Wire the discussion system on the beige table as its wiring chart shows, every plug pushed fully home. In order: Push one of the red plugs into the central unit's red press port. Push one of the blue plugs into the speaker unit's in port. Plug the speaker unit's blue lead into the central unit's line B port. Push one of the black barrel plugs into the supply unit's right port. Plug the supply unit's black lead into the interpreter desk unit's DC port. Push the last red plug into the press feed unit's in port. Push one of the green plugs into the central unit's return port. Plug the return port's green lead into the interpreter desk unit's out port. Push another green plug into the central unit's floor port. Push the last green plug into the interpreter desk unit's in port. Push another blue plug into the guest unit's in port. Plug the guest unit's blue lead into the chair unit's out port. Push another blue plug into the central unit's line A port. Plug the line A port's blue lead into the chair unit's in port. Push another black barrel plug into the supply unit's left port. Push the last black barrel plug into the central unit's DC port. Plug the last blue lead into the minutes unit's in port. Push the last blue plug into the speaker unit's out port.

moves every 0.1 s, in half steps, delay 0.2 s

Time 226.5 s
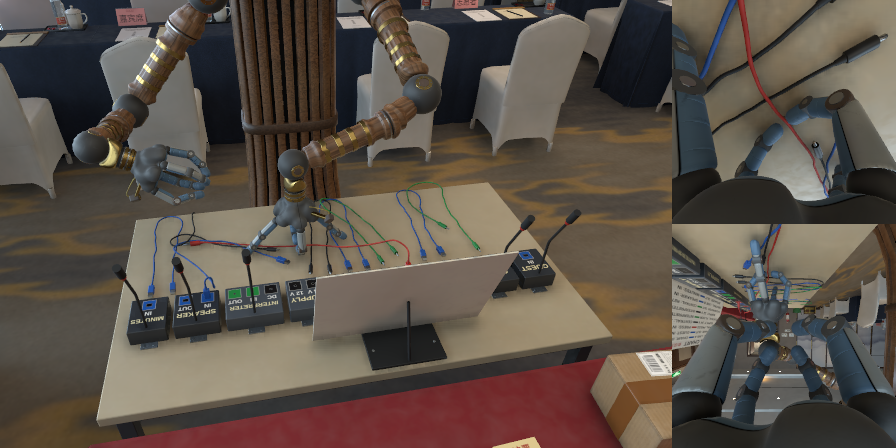C536 R408683548586548518519438576038t500471679i529500679m500529679r471500678e334670637 L472738548500600500528500404011t500516661i641500662m500485661r354500657e560637595

Lt500497502m500503502
R502498501 Lt500497502m500503502
Lt500497502m500503502
Lt500497501m501503501
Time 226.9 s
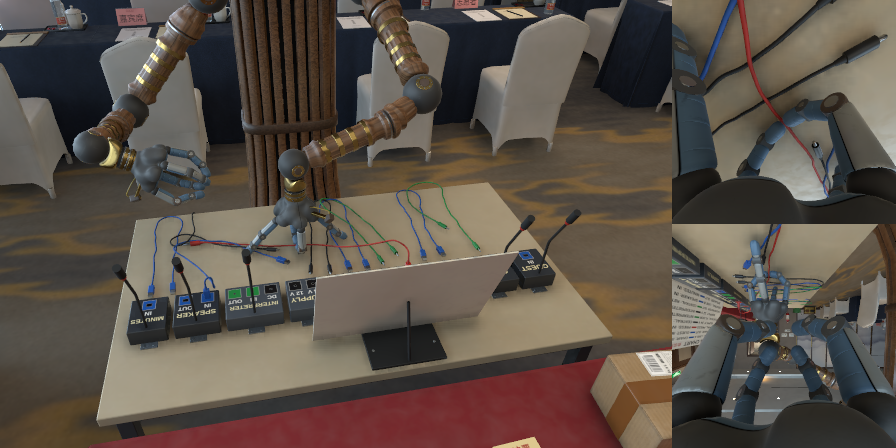C536 R408683548586548518519438576038t500471679i529500679m500529679r471500678e335670637 L472738548500600500528500404002t500511661i641500662m499489661r354500657e560637595

Lt500496501m501504501
Lt500499499m501502498
Lt500494496i502500498m500510493r505500504
Lt500489492i498500501m500517487r508500506
L502504504t500488491i494501505m500519485r508500506
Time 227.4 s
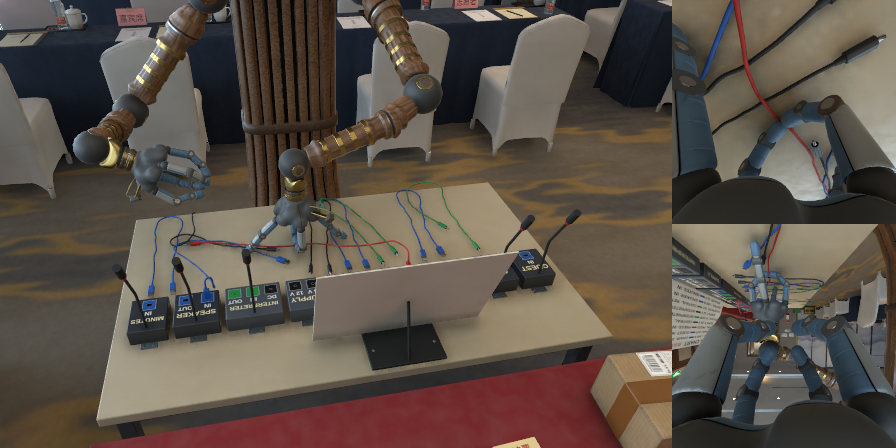C536 R408683548586548518519438576038t500471679i529500679m500529679r471500678e335670637 L472738548500600500528500404000t500509661i641499662m500491661r355500658e560637595

L508488509i492501506m500517487r508500506
L516472515499500502500i492500506r508500506e523484503
L529468521i493500505r508500505
L542472528i494500504r508500505
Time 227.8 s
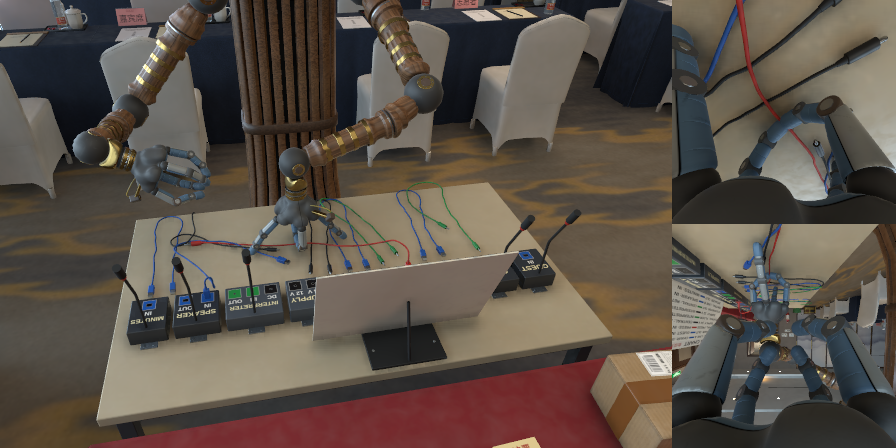C536 R408683548586548518519438576038t500471679i529500679m500529679r471500678e335669637 L473736549500600500528500404000t500507661i633500668m500493661r365500665e563636595

L557484537i495500503r508500505
L569490545r507500504
L574494548i497500502r507500504
L576496549i496500502r506500504e567488540
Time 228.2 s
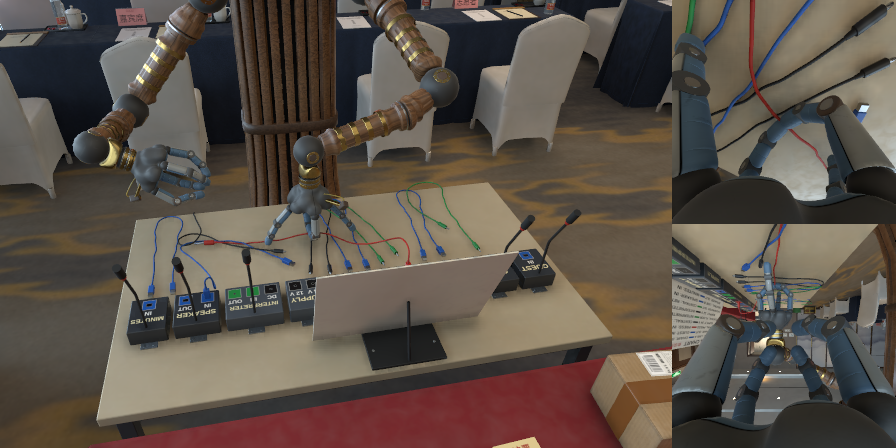C536 R408683548586548518519438576038t500471679i529500679m500529679r471500678e335669637 L485731556500600499528499404000t500507661i627500672m500493661r374500671e576634602

L576496549r505500503
L574496548i498500501r506500503
L574496548i497500501r505500503
L577496548
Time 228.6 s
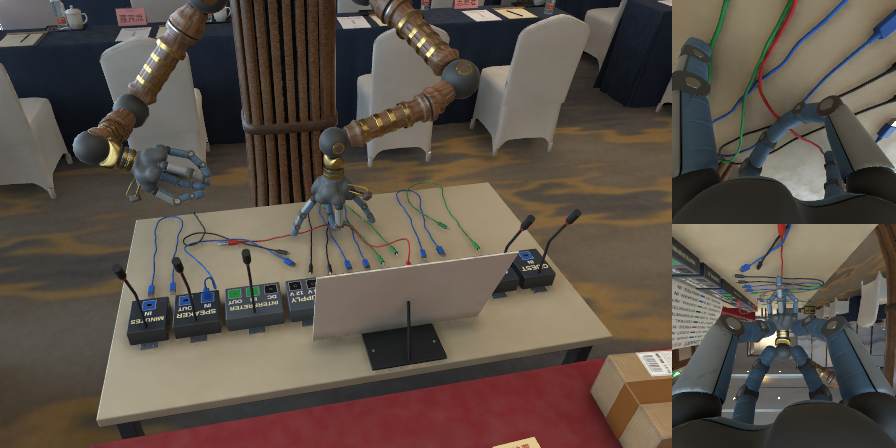C536 R408683548586548518519438576038t500471679i529500679m500529679r471500678e335669637 L502731567499600499528499404000t500507661i623500674m500493661r381500675e592631612

L577496548i497500501r502500501
L574496548i496500502
L571500549i496500502
L567504545
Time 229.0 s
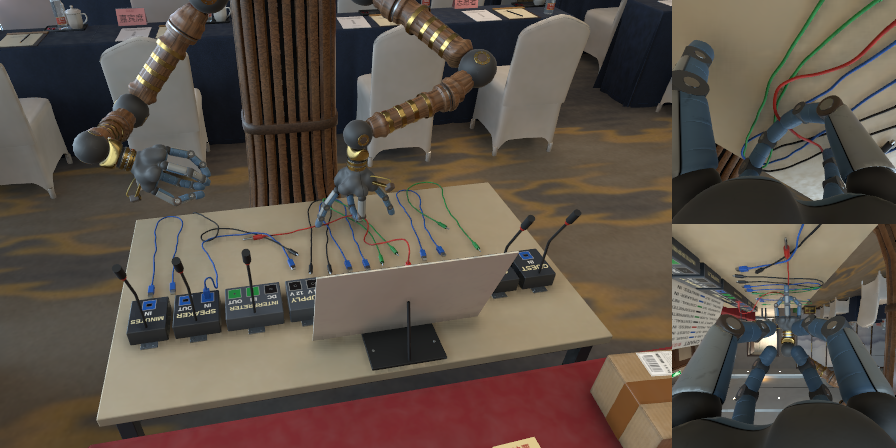C536 R408683548586548518519438576038t500471679i529500679m500529679r471500678e335669637 L516730576499600499528499404000t500507661i620500675m500493661r384500677e603629622

L559508539i498500501
L552514534
L548518530
L542518528
